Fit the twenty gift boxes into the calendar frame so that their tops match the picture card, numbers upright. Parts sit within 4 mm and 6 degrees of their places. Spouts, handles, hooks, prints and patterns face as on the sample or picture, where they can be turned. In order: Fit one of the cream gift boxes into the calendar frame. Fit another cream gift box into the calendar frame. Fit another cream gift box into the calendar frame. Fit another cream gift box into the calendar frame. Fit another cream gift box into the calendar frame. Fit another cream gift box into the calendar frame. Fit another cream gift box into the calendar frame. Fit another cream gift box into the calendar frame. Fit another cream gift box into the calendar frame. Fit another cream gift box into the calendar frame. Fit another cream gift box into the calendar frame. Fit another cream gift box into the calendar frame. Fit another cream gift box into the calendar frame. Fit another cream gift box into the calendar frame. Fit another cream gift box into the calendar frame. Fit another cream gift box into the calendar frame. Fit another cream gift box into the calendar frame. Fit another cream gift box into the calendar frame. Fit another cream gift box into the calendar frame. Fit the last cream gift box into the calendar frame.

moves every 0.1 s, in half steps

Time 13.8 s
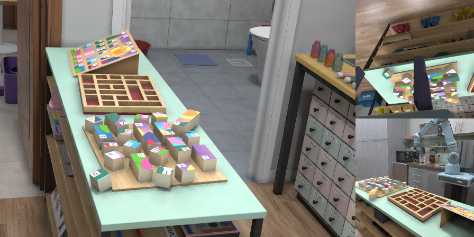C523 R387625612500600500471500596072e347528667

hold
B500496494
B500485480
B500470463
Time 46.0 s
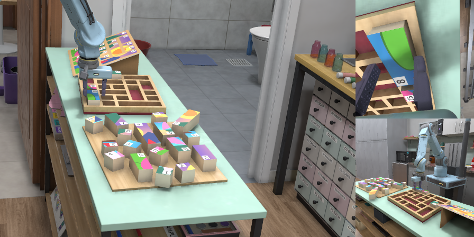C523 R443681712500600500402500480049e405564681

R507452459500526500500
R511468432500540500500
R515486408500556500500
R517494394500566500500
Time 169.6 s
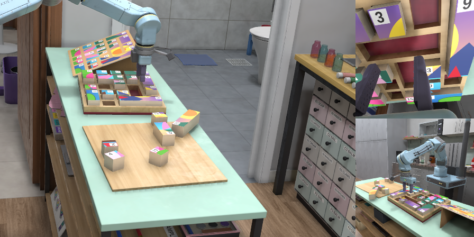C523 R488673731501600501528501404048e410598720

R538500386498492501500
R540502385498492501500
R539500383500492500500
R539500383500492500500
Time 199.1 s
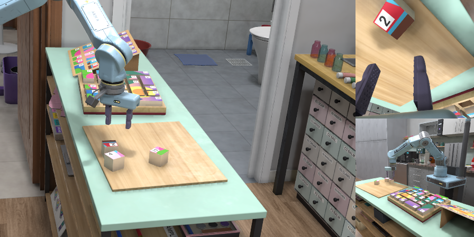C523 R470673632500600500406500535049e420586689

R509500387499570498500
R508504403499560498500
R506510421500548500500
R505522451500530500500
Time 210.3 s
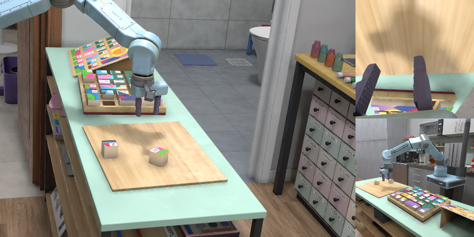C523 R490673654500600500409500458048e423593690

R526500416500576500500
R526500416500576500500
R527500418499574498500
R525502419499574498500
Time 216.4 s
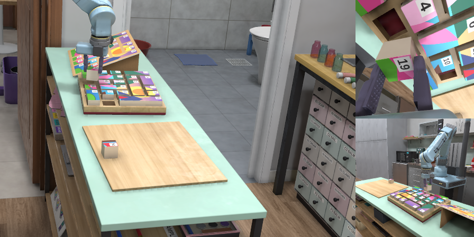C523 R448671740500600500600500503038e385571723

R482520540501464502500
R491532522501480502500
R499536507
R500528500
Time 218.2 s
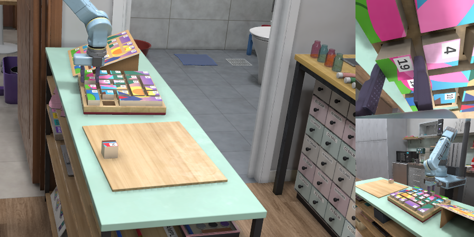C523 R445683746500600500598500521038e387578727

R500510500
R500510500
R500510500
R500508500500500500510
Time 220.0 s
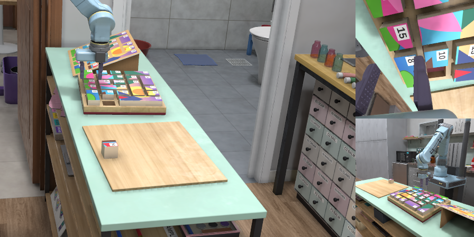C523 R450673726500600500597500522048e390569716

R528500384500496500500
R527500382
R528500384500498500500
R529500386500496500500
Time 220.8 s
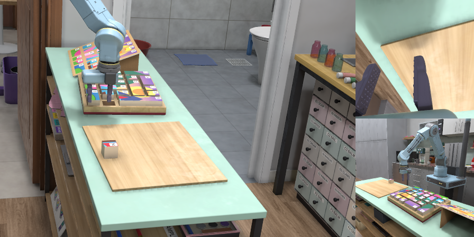C523 R464673676500600500596500527048e405567689

R528500384
R528500384500498500500
R527500387500498500500
R528500384500498500500
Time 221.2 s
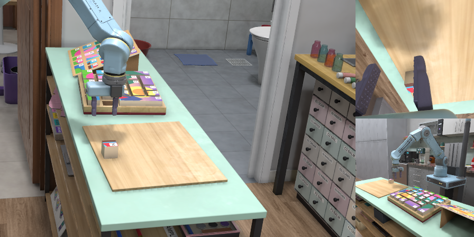C523 R470673650500600500596500529048e412570674

R528500389499496498500
R524506404
R520512422
R512520452
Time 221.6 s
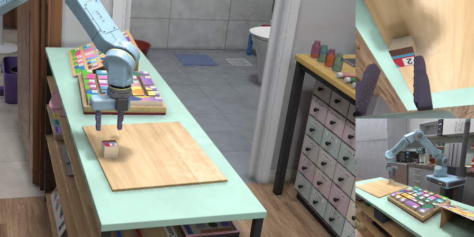C523 R475674629501600500595499531048e417576661

R507526477
R502522490500500500500
R501512497
R500506500
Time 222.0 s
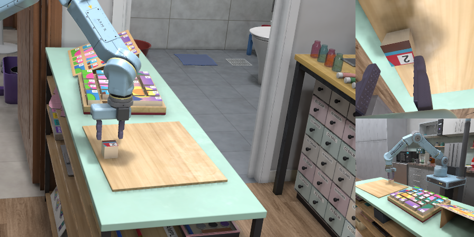C523 R476679625501600500595499531048e420579659

hold
hold
hold
R501506502498498501500
R502512504
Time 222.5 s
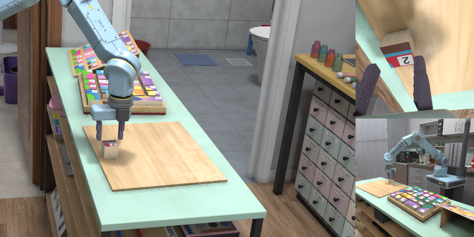C523 R476679626500600500595500531048e420579659

R502520504
R500522500
R497522499
R496518500500500500492
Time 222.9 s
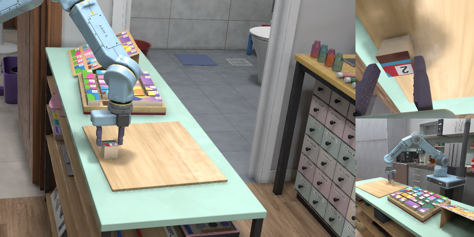C523 R476684626500600499595500532048e422582659

R496512500
R497506499500500500489
R497502499
hold
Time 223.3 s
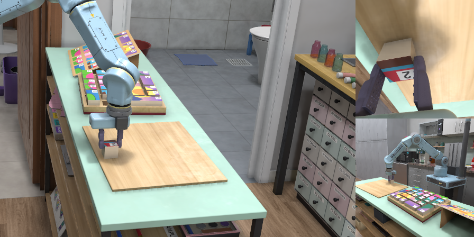C523 R476686626500600499595500532039e422582659

hold
R500500500500500500494
hold
R500498500
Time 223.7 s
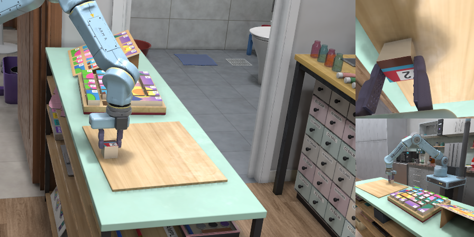C523 R476686626500600499595500532038e422582659

R500490500
R500480500
R500458500
R501440502
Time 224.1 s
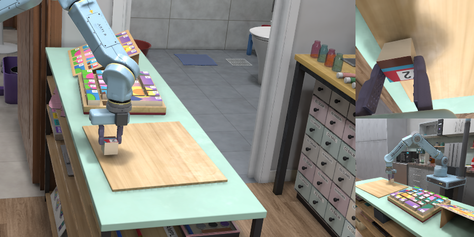C523 R476681626500600499595500532038e420580659

R499438512500494500500
R496452529500486500500
R490474558500472500500
R485490587500460500500
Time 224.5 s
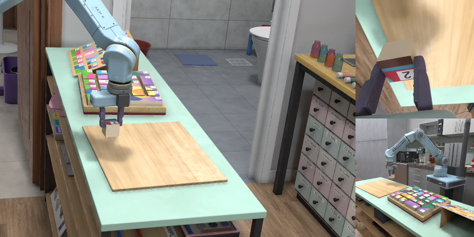C523 R474671632501600499591500542038e415572663

R483498611500448500500
R482500622501442502500
R480500628499440503500
R480500628500440500500
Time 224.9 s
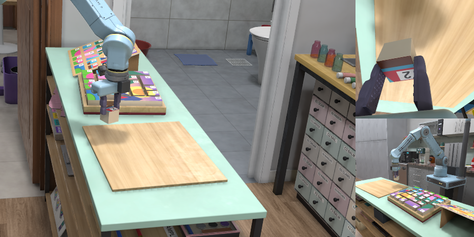C523 R470671658500600499566501575038e410567674

R480500628500440500500
R479500626500440500500
R480500628500440500500
R479498626501440502500
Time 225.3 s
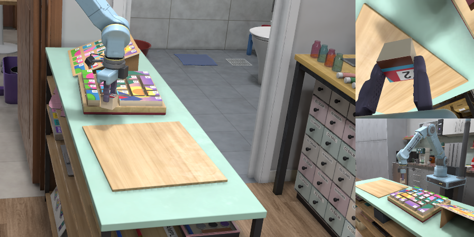C523 R465671686501600499525500597038e405565685

R481500621501442502500
R482504613500446500500
R486510589502458499500
R491518560502472499500
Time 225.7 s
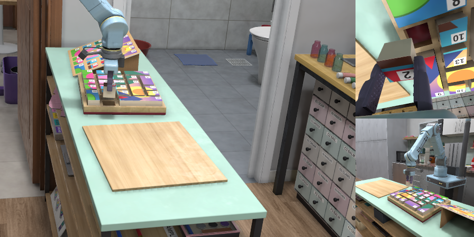C523 R461672710500600500486500599038e402566694

R495530531500486500500
R497536512500494500500
R501528502
R499516498
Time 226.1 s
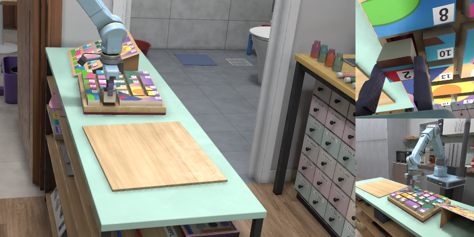C523 R461678714500600500479500598038e405570697

hold
hold
hold
R500502500
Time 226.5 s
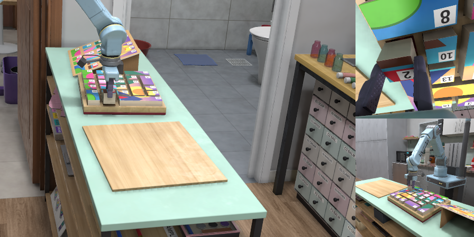C523 R460679714500600500479500598038e405570697

R501506502
R503506501
R502506499
R499508498
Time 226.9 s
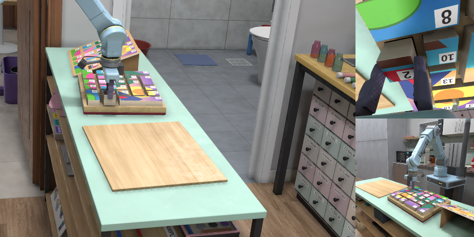C523 R461681714500600500479500598038e406571697

R500510500
R500510500
R500510500
R500510500
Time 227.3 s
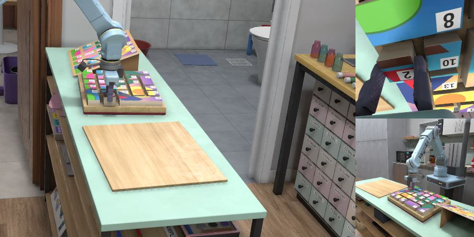C523 R461683714500600500479500598038e407572697

R500512500
R500510500
R500508500
R500506500500500500510
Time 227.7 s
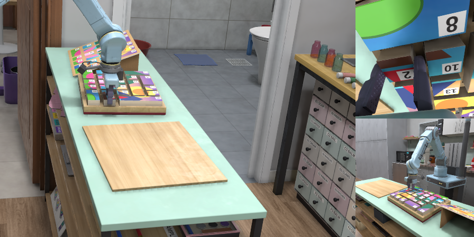C523 R461685714500600500479500598038e408574698

R500504500500500500508
hold
hold
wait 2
R500494500
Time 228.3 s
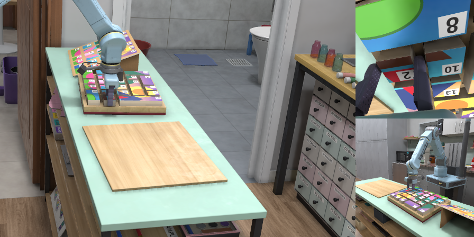C523 R461685714500600500479500598046e408574698

R498482501
R497454499
R492426497
R476404492
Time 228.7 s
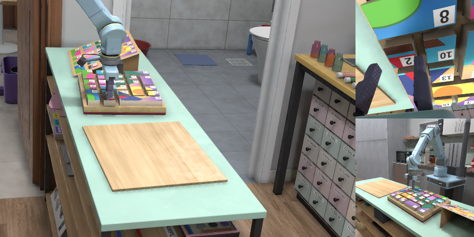C523 R460676714500600500479500598046e403568696

R456400483500500500526
R436412473
R420436468
R420466468
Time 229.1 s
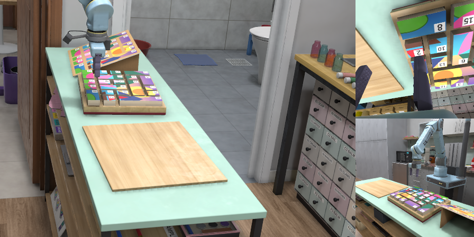C523 R447657708501600500479500598068e388553689

R433488472
R456498483
R478500491
R492502497
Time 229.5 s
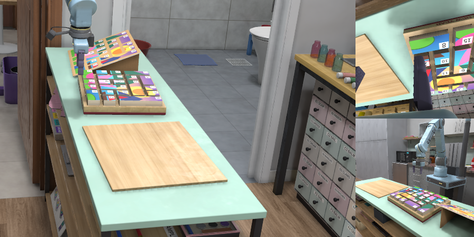C523 R437656704501600500479500598072e381548686

hold
hold
hold
hold
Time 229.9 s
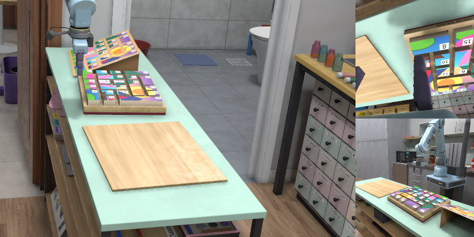C523 R436656704500600500479500598072e380548686

hold
hold
hold
hold
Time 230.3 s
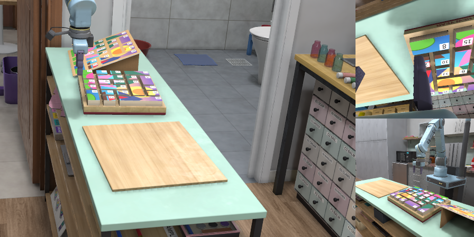C523 R436656704500600500479500598072e381548686

done
